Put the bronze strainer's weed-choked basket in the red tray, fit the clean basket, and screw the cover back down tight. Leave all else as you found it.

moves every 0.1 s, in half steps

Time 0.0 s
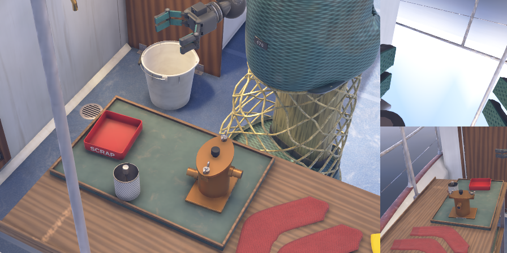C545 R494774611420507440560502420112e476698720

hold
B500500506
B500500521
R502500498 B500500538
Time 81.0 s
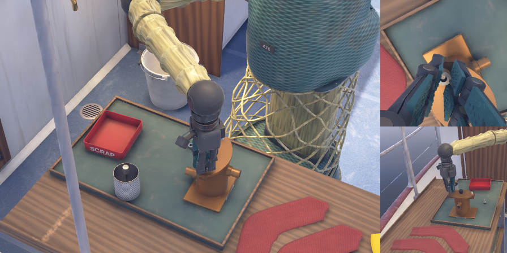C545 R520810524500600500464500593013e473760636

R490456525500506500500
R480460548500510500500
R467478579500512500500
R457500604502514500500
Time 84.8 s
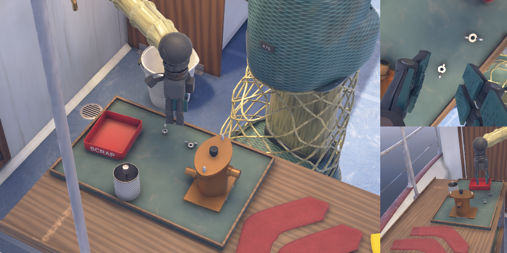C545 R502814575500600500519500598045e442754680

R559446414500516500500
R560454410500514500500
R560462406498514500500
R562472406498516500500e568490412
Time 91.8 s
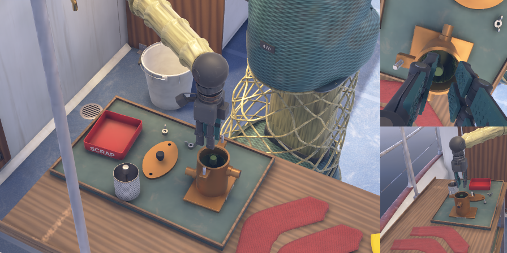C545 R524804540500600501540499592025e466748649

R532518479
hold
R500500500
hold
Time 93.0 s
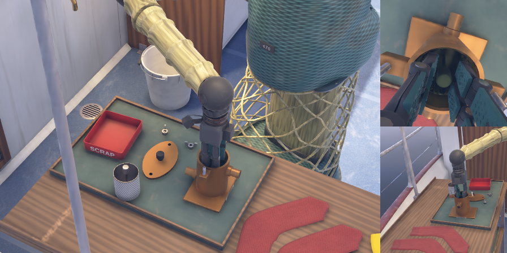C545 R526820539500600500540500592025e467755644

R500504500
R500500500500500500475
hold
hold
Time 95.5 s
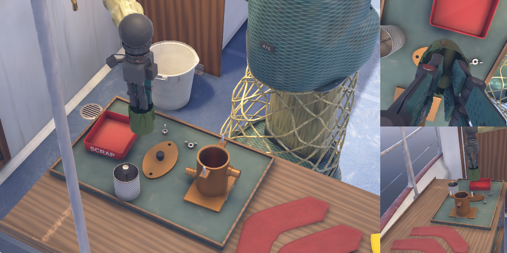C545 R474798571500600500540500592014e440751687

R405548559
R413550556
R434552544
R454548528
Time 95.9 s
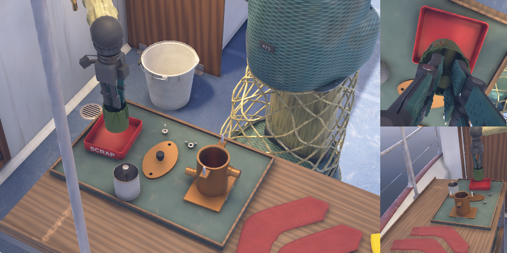C545 R456807582500600500540500592014e433759702

R479528514
R496508504
hold
hold
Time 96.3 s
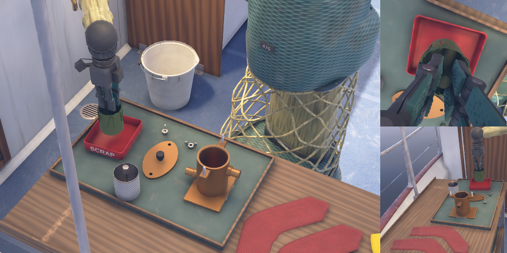C545 R452813585500600500540500592014e432761704

R502532498
R502562500
R500562500
R500540500
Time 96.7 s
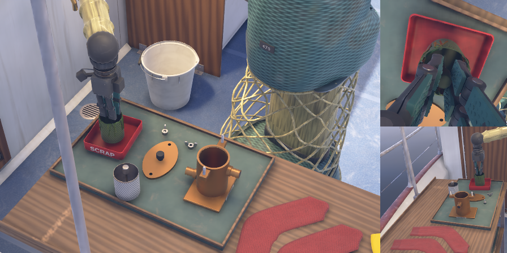C545 R452823585500600500540500592014e431764704

R502518500
hold
hold
R500506500500500500522
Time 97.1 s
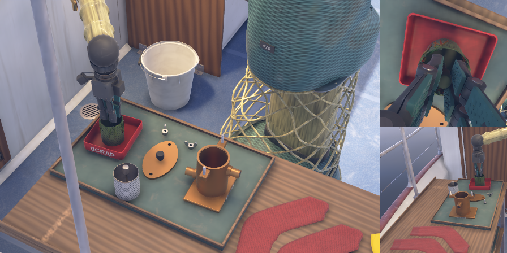C545 R452824584500600500540500592014e431765704

hold
hold
hold
hold
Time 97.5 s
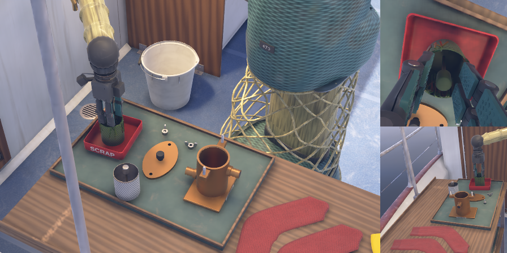C545 R452825584500600500540500592036e430766704

hold
hold
R500474500e500498502
R502446496
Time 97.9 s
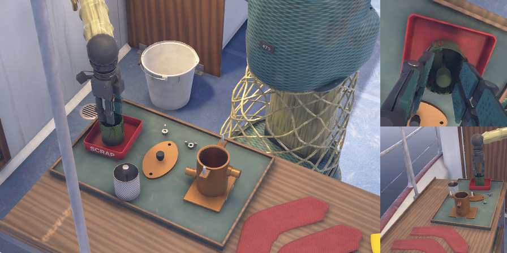C545 R452822584500600500540500592036e430766704

R508424479
R516418454
R525436419
R531462393
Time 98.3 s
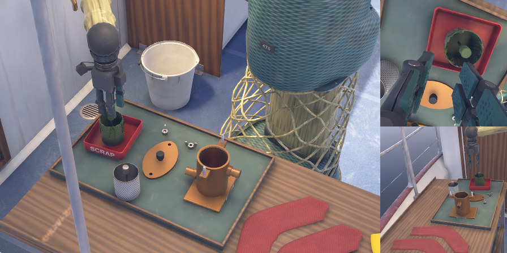C545 R456807572500600500540500592036e435758694

R535488378
R535506376
R534520381
R532532385
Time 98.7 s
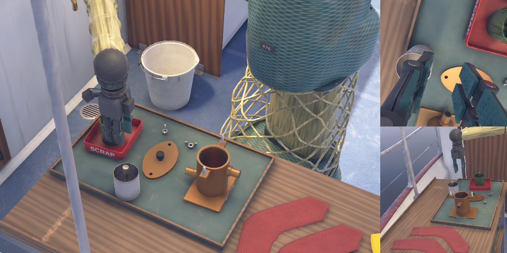C545 R462807549500600501540499592036e447758668

R528542405
R520544434
R509528467
R501512490
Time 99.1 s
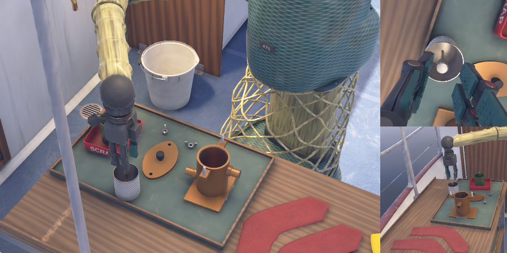C545 R467815534500600501540499592036e455762654

hold
hold
R500536498
R500566498
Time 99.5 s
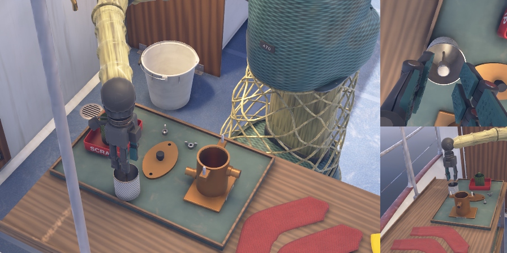C545 R467820533500600500540500592036e454763654

R500558498
R500524500
hold
R502498500
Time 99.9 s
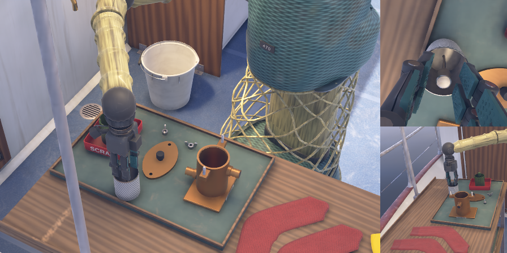C545 R467825533500600500540500592036e453767654

R500500498500500500464
hold
hold
hold
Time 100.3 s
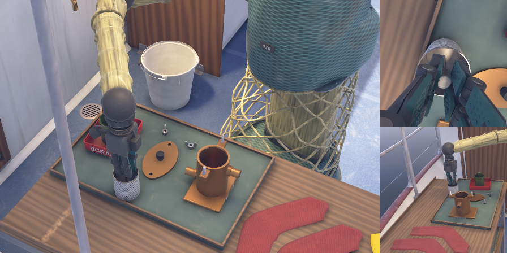C545 R467825533500600500540500592014e453767654

hold
hold
hold
hold
R500484500e500498502
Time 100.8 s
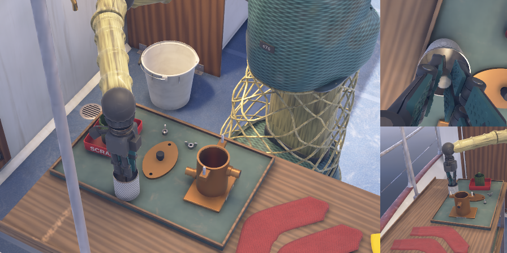C545 R467825533500600500540500592014e453767654

R504464502e502492502
R516428503
R534398503
R561390505
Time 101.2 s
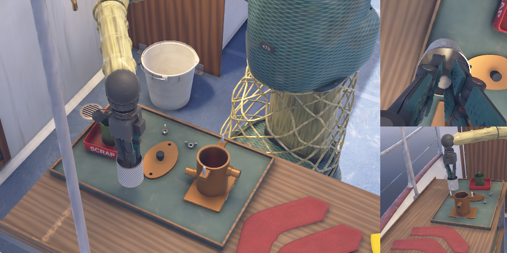C545 R472808534500600500540500592014e455761654

R583402507
R597420507
R609430506
R617444508
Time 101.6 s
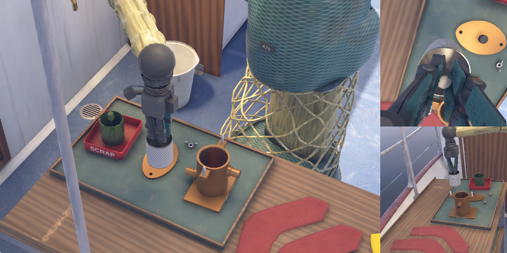C545 R493791536499600500540500592014e462750652

R621454509
R625470509
R621484509
R599508507
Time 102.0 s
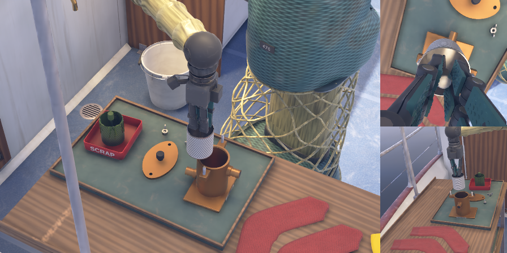C545 R520786538499600500540501592014e470743648

R569522504
R532520501
R508508501
R500500502500500498500
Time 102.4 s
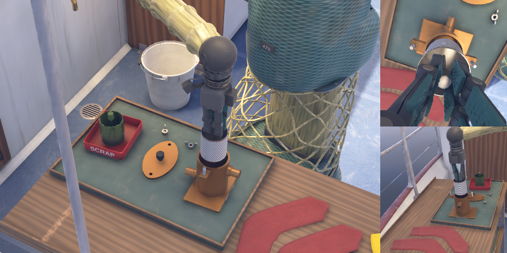C545 R526790538500600500540500592014e472743646

hold
R500504500
R500532500
R500564502
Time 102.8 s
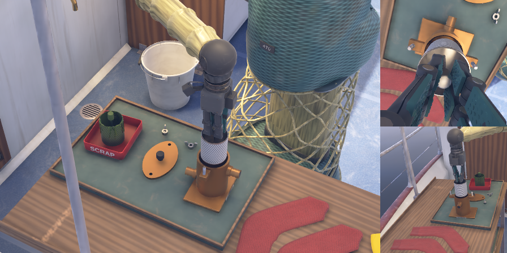C545 R526794539500600500540500592014e471744646

R498586500
R500590500
R502588500
R502580500
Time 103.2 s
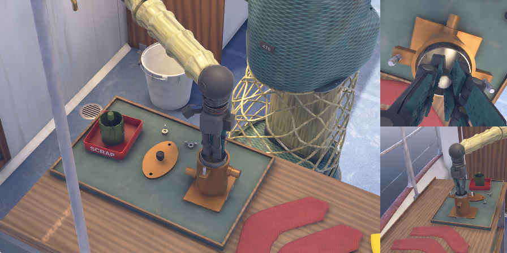C545 R526814539500600500540500592014e467752645

R500562500
R500538500
R500516502
hold
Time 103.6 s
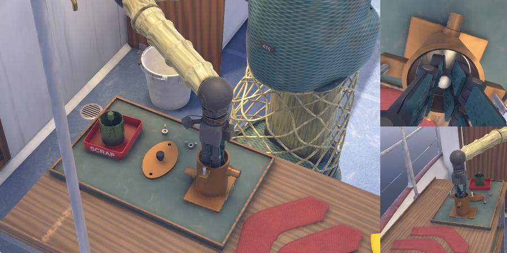C545 R526821539500600500540500592014e466757644

hold
hold
R500502500500500500511
hold
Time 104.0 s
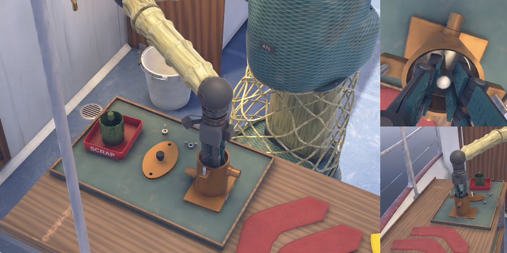C545 R526821539500600500540500592025e466757644

hold
hold
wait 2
R500480500
R500460500
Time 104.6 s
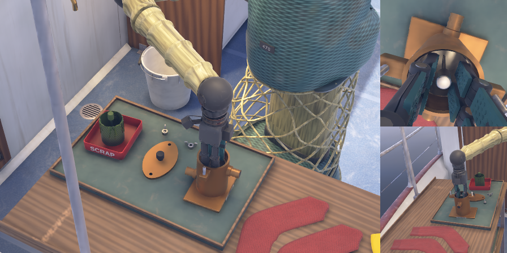C545 R526820539500600500540500592025e466756644

R502444500
R498438502500500500520
R483436512
R462444527
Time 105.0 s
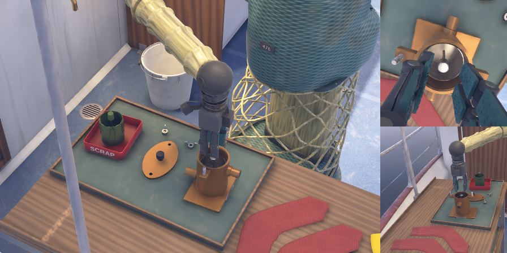C545 R525807540500600500540500592045e467750647

R434468546e456494552
R413496560e438508568
R405526563e432520574
R409546560
